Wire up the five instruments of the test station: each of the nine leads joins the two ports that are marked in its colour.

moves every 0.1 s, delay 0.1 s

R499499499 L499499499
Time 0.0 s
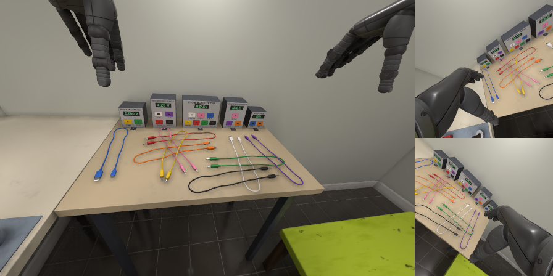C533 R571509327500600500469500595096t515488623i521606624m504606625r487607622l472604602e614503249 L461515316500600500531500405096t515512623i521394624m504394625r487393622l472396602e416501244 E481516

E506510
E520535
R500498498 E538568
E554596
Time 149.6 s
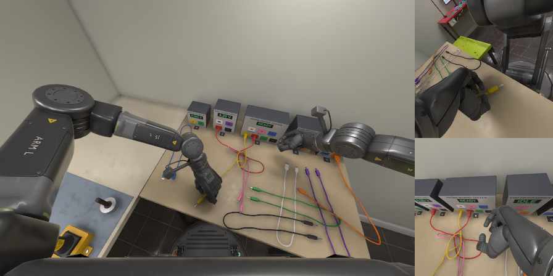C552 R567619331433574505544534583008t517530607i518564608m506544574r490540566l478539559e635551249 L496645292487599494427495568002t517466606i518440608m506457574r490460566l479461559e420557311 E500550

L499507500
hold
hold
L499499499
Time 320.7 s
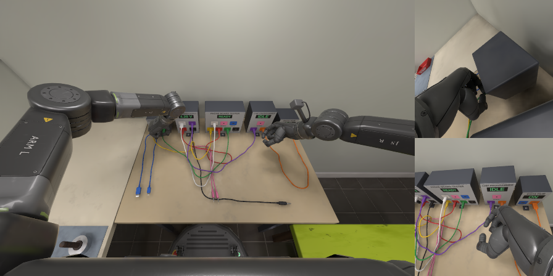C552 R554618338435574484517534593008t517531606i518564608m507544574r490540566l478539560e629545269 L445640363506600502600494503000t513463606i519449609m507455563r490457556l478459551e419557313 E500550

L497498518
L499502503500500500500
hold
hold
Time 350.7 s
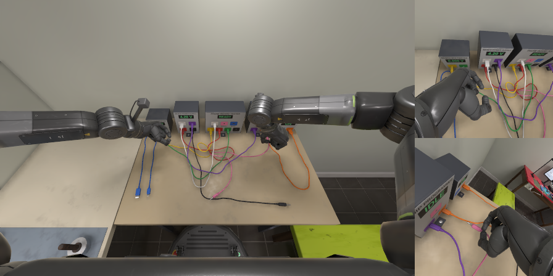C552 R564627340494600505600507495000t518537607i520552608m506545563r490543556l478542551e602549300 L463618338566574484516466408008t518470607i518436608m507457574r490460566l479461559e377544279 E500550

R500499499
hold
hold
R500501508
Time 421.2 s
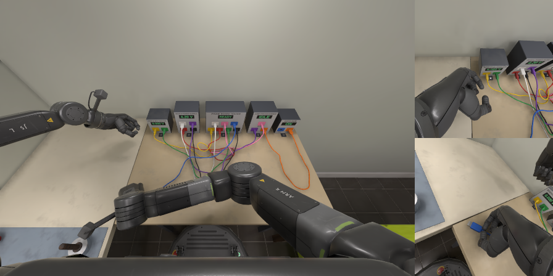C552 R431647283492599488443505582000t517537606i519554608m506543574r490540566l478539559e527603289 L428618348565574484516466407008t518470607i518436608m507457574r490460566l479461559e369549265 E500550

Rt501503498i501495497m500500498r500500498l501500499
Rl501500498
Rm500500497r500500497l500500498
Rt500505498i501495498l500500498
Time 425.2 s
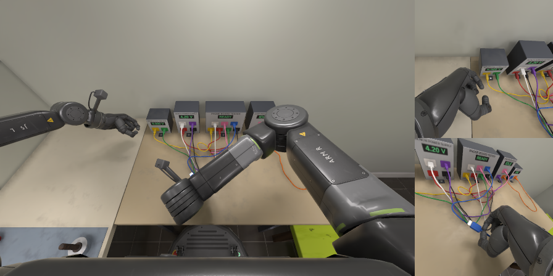C552 R495630299479597515575506566000t518538606i519552609m507545563r489543556l478542551e551570312 L428618348565574484516466407008t518470607i518436608m507457574r490460566l479461559e369549265 E500550

R527498506500520499500e509484504
R526498506500519499500e508479504
R526499507500519500500e509476503
R526499507500520500500e509475503
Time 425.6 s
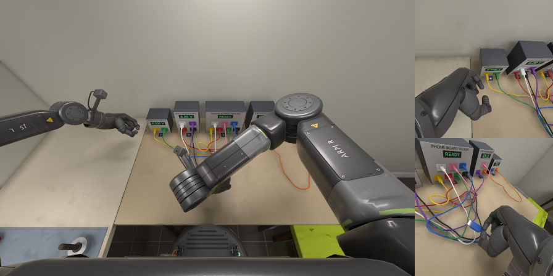C552 R506630302485597520591505542000t518538606i519552609m507545563r489543556l478542551e555562314 L428618348565574484516466407008t518470607i518436608m507457574r490460566l479461559e369549265 E500550

R528498507499520500500e511473502 L505499499
R530498507499520500500e513472501 L512499498
R536498510499519500500e524476499 L523498498500498500500
R546499512499518499500e536484496 L537499496500497500500
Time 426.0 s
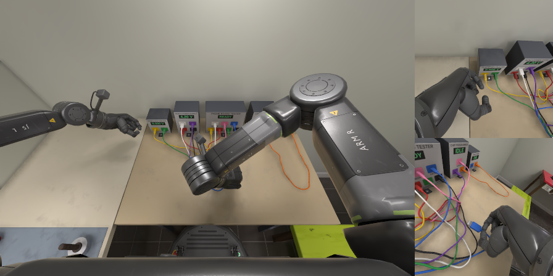C552 R519629306491597523599506514000t518538606i519552609m507545563r489543556l478542551e563551314 L433619347566574484517465408008t518470607i518436608m507457574r490460566l479461559e370548267 E500550

R553500514498515499500e542479493 L547498496500496500500
R556500515498513500500e546478489 L552498495500496501500
R555500515498511500500e548486485 L552499495500496500500
R554500514498510500500e552496481 L552499495500496500500
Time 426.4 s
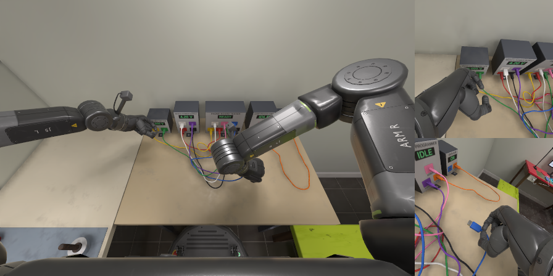C552 R541630312496598521600506494000t518538606i519552609m507545563r489543556l478542551e582544310 L453618346566574488522466409008t518470607i518436608m507457574r490460566l479461559e375544277 E500550

R554500515498509500500e551498477 L552499495500496500500
R554501516498507500500e548499474 L552499496500495500500
R555500519497504500500e543496472 L553498496500495499500
R554502520496500500500 L552500495500495500500e529513530
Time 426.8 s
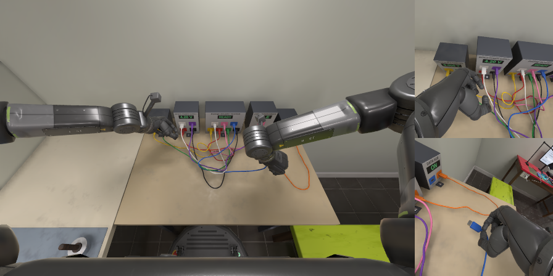C552 R563631320497598518598506483000t518538606i519552609m507545563r489543556l478542551e602543299 L474619345566574492527465410008t518470607i518436608m507457574r490460566l479461559e385546290 E500550

R552501524496496500500e537503470 L552499495501496500500e533513530
R550501527496493500500e533508471 L551499495500496500500
R544500530496490500500e525510476 L549498496500496499500
R533501532496489500500e512507488 L543499496500496500500
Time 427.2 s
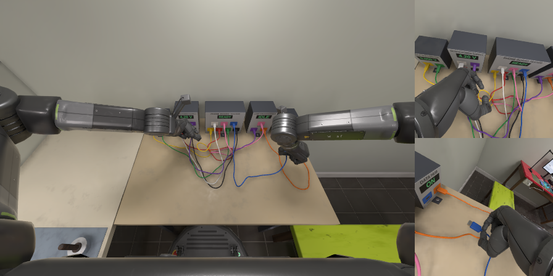C552 R582631329496599512599506490000t518538606i519552609m507545563r489543556l478542551e613544290 L493619343567574495532466412008t518470607i518436608m507457574r490460566l479461559e396549299 E500550

R522501529497490499500 L533500496500497500500
R511499522499493499500 L521499498
R503498513500496499500 L510499498
R500498504 L503499498
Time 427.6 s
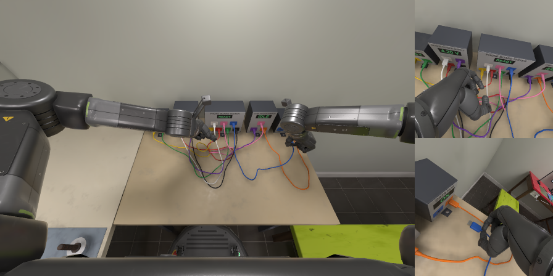C552 R590632340495600507600505502000t518538606i519552609m507545563r489543556l478542551e616545286 L506619342567574497535466413008t518470607i518436608m507457574r490460566l479461559e408551306 E500550

hold
hold
hold
hold
hold
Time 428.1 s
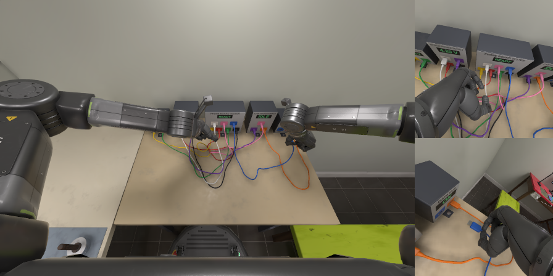C552 R591632340495600507600505503000t518538606i519552609m507545563r489543556l478542551e616545287 L506619342567574497535465413008t518470607i518436608m507457574r490460566l479461559e409552307 E500550

R496498500 L497499500
hold
R497499499
hold
R499499499
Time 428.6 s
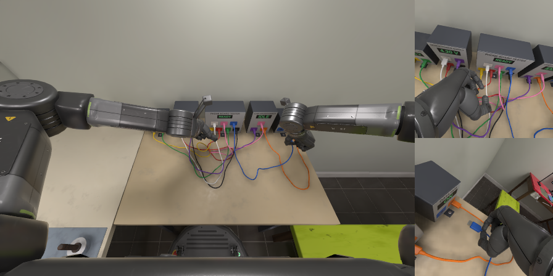C552 R590632340495600507600505503000t518538606i519552609m507545563r489543556l478542551e615546287 L506619342567574497535466413008t518470607i518436608m507457574r490460566l479461559e409552307 E500550

hold
R499500503
R499504508
R499509514500500499500
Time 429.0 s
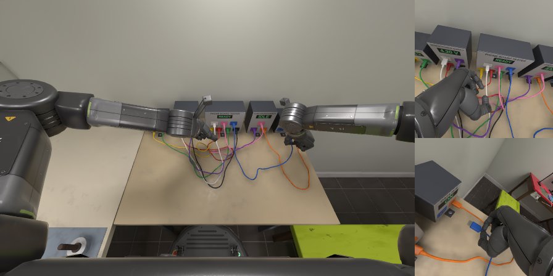C552 R590632342495600507600505503000t518538606i519552609m507545563r489543556l478542551e615546288 L506619342567574497535466413008t518470607i518436608m507457574r490460566l479461559e409552307 E500550

R500513520500500498500
R500513524500500497500
R500512524
R499509519500500498500
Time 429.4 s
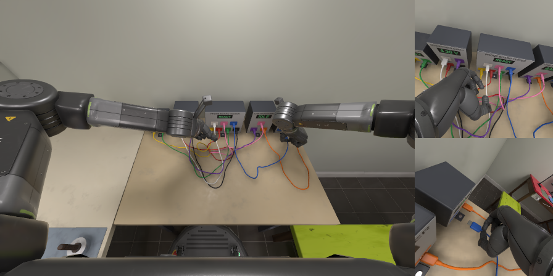C552 R590638350498600507600502502000t518538606i519552609m507545563r489543556l478542551e609549293 L506619342567574497535466413008t518470607i518436608m507457574r490460566l479461559e409552307 E500550

R499504513
R499501507
hold
R500498499501500500500
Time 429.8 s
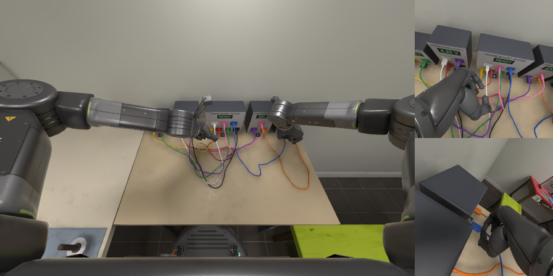C552 R590640355499600506600501502000t518538606i519552609m507545563r489543556l478542551e605551297 L506619342567574497535466413008t518470607i518436608m507457574r490460566l479461559e409552306 E500550

hold
hold
R499499501501499499500
R499499502502499498500
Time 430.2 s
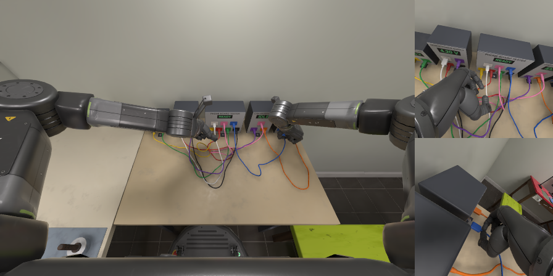C552 R590640355499600507600501503000t518538606i519552609m507545563r489543556l478542551e605551297 L506619342567574497535466413008t518470607i518436608m507457574r490460566l479461559e409552307 E500550

R499498503502499498500
R499498503501499498500
R500498503501499498500
R500499502
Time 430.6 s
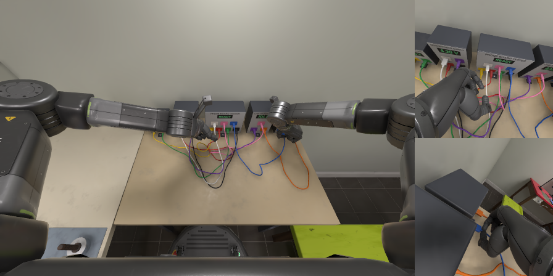C552 R590640357502600510600498504000t518538606i519552609m507545563r489543556l478542551e604552298 L506619342567574497535466413008t518470607i518436608m507457574r490460566l479461559e409552306 E500550

R499499503
R499499503
R499498504
R499498505
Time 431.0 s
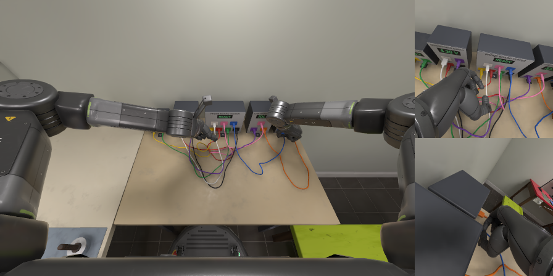C552 R590640359502600509600497504000t517538606i519552609m507545563r489543556l478542551e603552299 L506619342567574497535466413008t518470607i518436608m507457574r490460566l479461559e409552307 E500550

R499498505
L499499500500499500500
hold
hold
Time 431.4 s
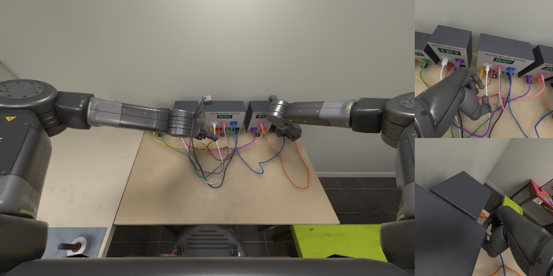C552 R590640360502600509600497504000t517538606i519552609m507545563r489543556l478542551e602552299 L506619343567574498536466413008t518470607i518436608m507457574r490460566l479461559e409552307 E500550

hold
L499499499
hold
R499498503
R498497505
R497497507
R497497509
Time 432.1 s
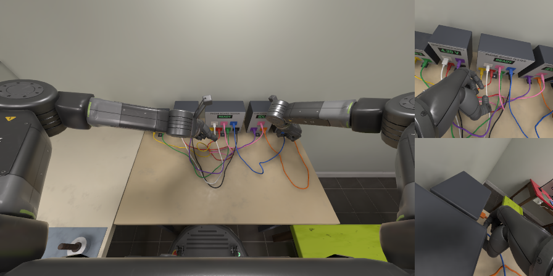C552 R590640360502600509600497504000t516538606i519553609m507545563r489543556l478542551e602552300 L506618343567574498536466413008t518470607i518436608m507457574r490460566l479461559e409552307 E500550

R498497511
R498497511
R498497511
R498498511
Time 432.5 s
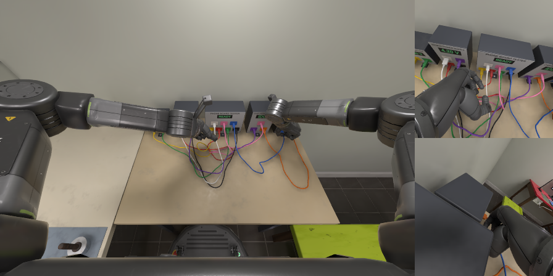C552 R590640362502600509600497504000t515538606i519553609m507545563r489543556l478542551e601553301 L506618343567574498536466413008t518470607i518436608m507457574r490460566l479461559e409552308 E500550

hold
R498498506
R498498502
R498498501
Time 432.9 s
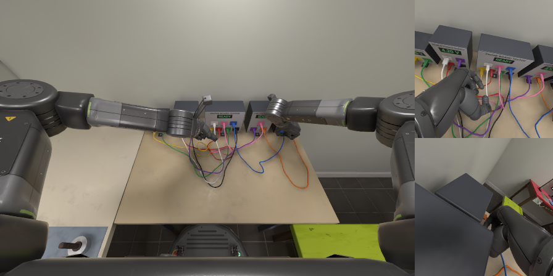C552 R590640362502600510600497504000t515538606i519553609m507545563r489543556l478542551e601553301 L506618343567574498536466413008t518470607i518436608m507457574r490460566l479461559e409552308 E500550

R498498502
hold
hold
R498498500t503512493i503488491 L492499500t499506501i499494500
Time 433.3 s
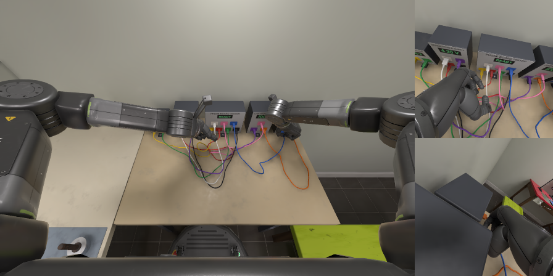C552 R590640361502600510600497504000t516538606i519553609m507545563r489543556l478542551e602552300 L506618343567574498536466413008t518470607i518436608m507457574r490460566l479461559e409552307 E500550

R498498498t503503497i501499495m500500502r500498504l500500502 L482498500500501500500
Rt501491499i499512498m500499506r501496506l501497505 L467496499500502500500t499505500
R499497498t500487501i498516499m500499506r500499505l501497507 L455495498500503500500
R499492496t500486503i498517501r500500503 L447494497500504500500e457490470
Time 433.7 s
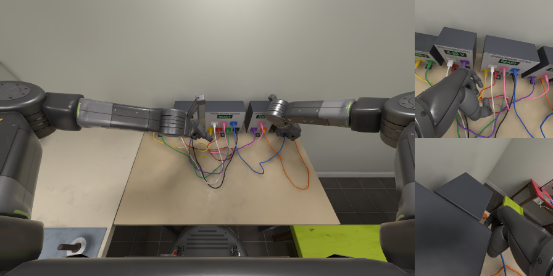C552 R590640360502600510600498504000t517537605i519556606m507545566r490541560l478541553e602552299 L499618342567575497535466413016t517475607i517431608m507457574r490460566l479461559e402551303 E500550

R500487493500499500500t500493501i499508500m500500506r500500502l501500504 L445494497500504500500e457487466
R502478489502496501500i500502500m500499505r500500502 L445494497500504500500e461488464
R506473485504491503500i500499500r500500502 L445494497500504500500e463491461
R511474484506483506500r500500502 L445493498500505500500e468492461
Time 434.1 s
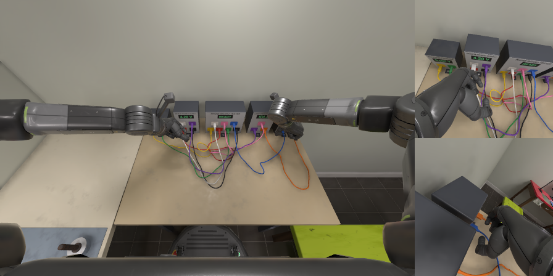C552 R591635358502599511600498507017t517524607i517571607m507544573r490540564l479539559e606549296 L477616341566574493530466411017t517476607i517430608m507457574r490460566l479461559e385546289 E500550

R516481485508476509500r500500502e547498448 L445494497500504500500e470496460
R519484486508473511500e530504464 L446494498500504500500e475497461
R520485486508473512500e540505436 L447494498500504500500e479500462
R519484487507472514500 L446494499500505500500
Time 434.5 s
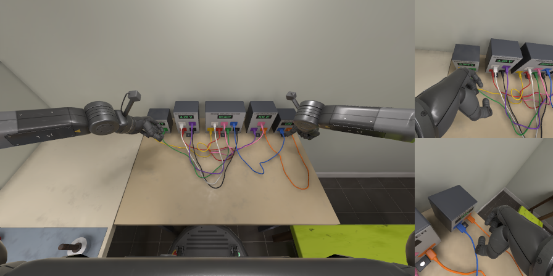C552 R596626352483597519591508541017t517524606i517570607m507543574r490540566l479539560e627546271 L451614341566574489524465409017t517476607i517430608m507457574r490460566l479461559e370545269 E500550

R521485486505473514500 L447495497500505500500
R519485488504475514500 L453495498501504500500
R518486489503476513500 L460496498501503500500
R518487491501476513500 L471497499500503501500
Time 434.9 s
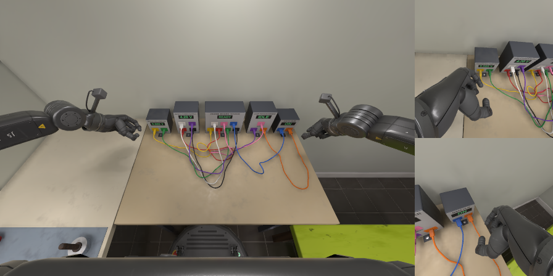C552 R603620347457589514566520572017t517524606i517570607m507543574r490540566l479539560e635550250 L430612341566574486519466408017t517476607i517430608m507457574r490460566l479461559e365548257 E500550

R517487492500477512500 L481498500
R517487492499477512500 L489499500
R515488492498478512500
R512488494498481511500
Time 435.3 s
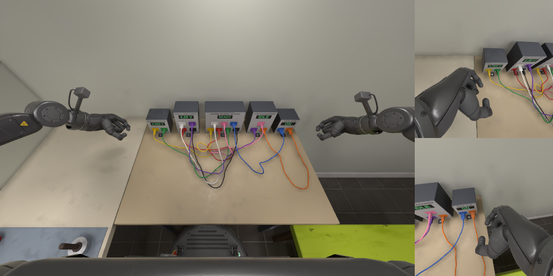C552 R610614343440580497535530589017t517524606i517570607m507543574r490540566l479539560e636551246 L422611340565574485517466408017t517476607i517430608m507457574r490460566l479461559e364549254 E500550

R507491495498486507500
R503494497499491504500
hold
R500499499
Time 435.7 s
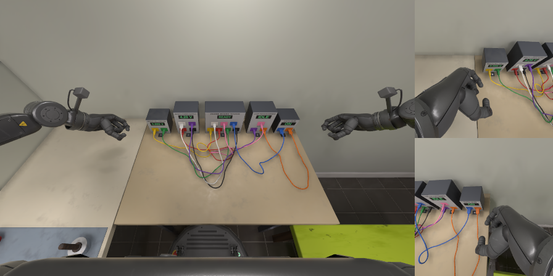C552 R613611340435574485517534592017t517524606i517570607m507543574r490540566l479539560e635550249 L422611340565574485517466408017t517476607i517430608m507457574r490460566l479461559e364549254 E500550

hold
hold
hold
hold
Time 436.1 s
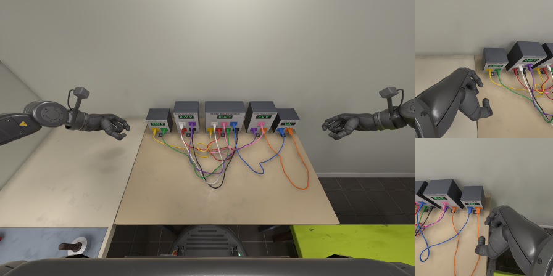C552 R613611340435574484516534593017t517524606i517570607m507543574r490540566l479539560e635550249 L422611340565574485517466408017t517476607i517430608m507457574r490460566l479461559e364549254 E500550

R500499500
L500500500
hold
hold
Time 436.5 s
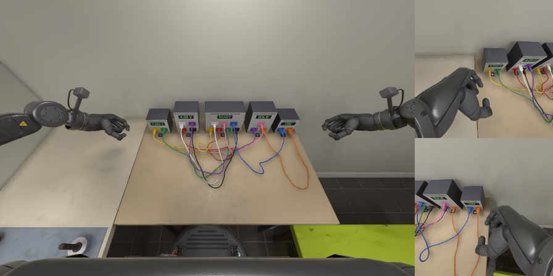C552 R613611340435574484516534593017t517524606i517570607m507543574r490540566l479539560e635550249 L422611340565574485517466407017t517476607i517430608m507457574r490460566l479461559e364549254 E500550

hold
hold
hold
R500499500
done
